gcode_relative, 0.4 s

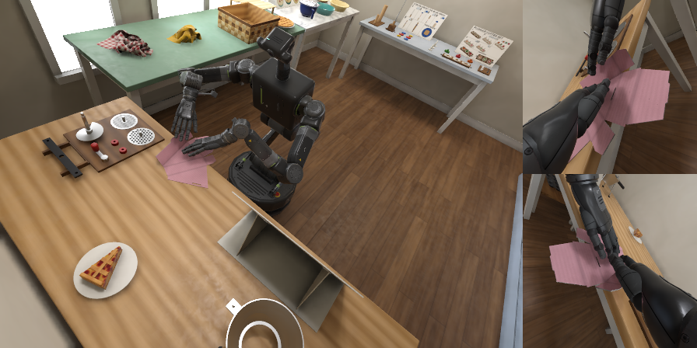R 549 -160 848, 19 0 -98, 74 65 14, 30, tips 55 104 74, 27 143 97, 4 154 102, -18 145 98, -39 121 88. L 573 -1 814, 24 -2 -97, -66 72 -18, 25, tips 55 -104 74, 26 -137 104, 4 -150 106, -17 -145 98, -40 -120 88. Base. Camera 1126 597 1676, -58 -32 -75, -64 75 18

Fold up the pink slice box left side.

T1 G91 G1 X21.0 Y25.8 Z-18.3 A-7.2 B-0.5 C5.7 S29.3
T1 M100 (little) -0.3 1.4 -1.2
T2 G91 G1 X-29.9 Y41.2 Z-17.2 A-6.2 B-6.3 C10.7 S29.5
T2 M100 (index) 0.3 -3.4 -4.4
T2 M100 (middle) 0.5 -1.2 -0.5
